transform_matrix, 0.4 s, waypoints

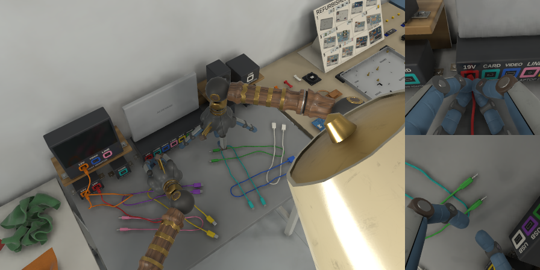R 760 -236 72, 0 0 -100, 94 -34 0, 21, tips 0 -20 163, 146 0 157, 0 20 163, -146 0 158. L 837 19 41, 92 -6 -39, 23 -73 65, 2, tips 0 9 176, 10 -1 176, 1 -12 178, -12 2 178. Base. Camera 86 223 1184, 52 -30 -80, -55 -83 -5
right matrix: 0.341 0.940 -0.001 0.760 0.940 -0.341 0.003 -0.236 0.002 -0.002 -1.000 0.072; gripper: 0.021; thumb: 0.000 -0.020 0.163; index: 0.146 0.000 0.157; middle: 0.000 0.020 0.163; ring: -0.146 0.000 0.158
left matrix: 0.321 0.229 0.919 0.837 0.686 -0.725 -0.059 0.019 0.653 0.649 -0.390 0.041; gripper: 0.002; thumb: 0.000 0.009 0.176; index: 0.010 -0.001 0.176; middle: 0.001 -0.012 0.178; ring: -0.012 0.002 0.178
base: 0.000 0.000 0.000

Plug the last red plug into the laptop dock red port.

right matrix: 0.341 0.940 -0.002 0.761 0.940 -0.341 0.002 -0.237 0.001 -0.002 -1.000 0.071; thumb: 0.000 -0.021 0.163; index: 0.147 0.000 0.157; ring: -0.146 0.000 0.157
left matrix: 0.315 0.227 0.921 0.835 0.686 -0.726 -0.056 0.022 0.656 0.650 -0.384 0.039; gripper: 0.000; thumb: 0.000 -0.004 0.168; index: -0.012 0.000 0.162; middle: 0.000 0.012 0.162; ring: 0.012 0.000 0.162
base: 0.001 0.000 -0.001
